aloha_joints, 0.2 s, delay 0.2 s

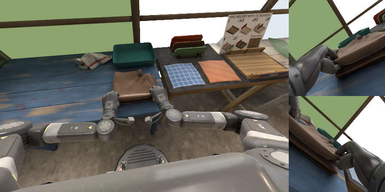R joints 39 48 -80 130 -35 -71 84, 437 -113 839, 64 7 -76, 75 15 64, 8, tips 16 36 124, 22 60 126, 4 59 125, -13 59 122, -28 61 109. L joints 55 41 -99 129 -33 -90 101, 434 99 842, 66 -7 -75, -75 -3 -66, 9, tips 17 -36 124, 21 -60 125, 4 -59 126, -12 -59 122, -28 -59 109. Torso joints 257. Base. Head -8 52. Camera 100 -10 1334, 55 -9 -83, -14 -99 1
[0.961, 0.717, -1.735, 2.252, -0.583, -1.566, 1.762, 0.09, 0.017, -0.036, 0.124, 0.021, -0.060, 0.125, 0.004, -0.059, 0.126, -0.012, -0.059, 0.122, -0.028, -0.059, 0.109, 0.688, 0.832, -1.401, 2.270, -0.606, -1.241, 1.475, 0.09, 0.016, 0.036, 0.124, 0.022, 0.060, 0.126, 0.004, 0.059, 0.125, -0.013, 0.059, 0.122, -0.028, 0.061, 0.109, 0.257, 0.000, 0.000, 0.000, -0.139, 0.908]

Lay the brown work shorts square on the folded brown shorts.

[0.963, 0.718, -1.731, 2.256, -0.579, -1.567, 1.758, 0.22, 0.013, -0.027, 0.124, 0.021, -0.063, 0.125, 0.004, -0.064, 0.125, -0.012, -0.064, 0.122, -0.028, -0.066, 0.109, 0.688, 0.835, -1.400, 2.276, -0.603, -1.243, 1.472, 0.19, 0.015, 0.029, 0.125, 0.021, 0.064, 0.126, 0.004, 0.064, 0.125, -0.013, 0.065, 0.122, -0.028, 0.067, 0.109, 0.257, 0.000, 0.000, 0.000, -0.141, 0.908]
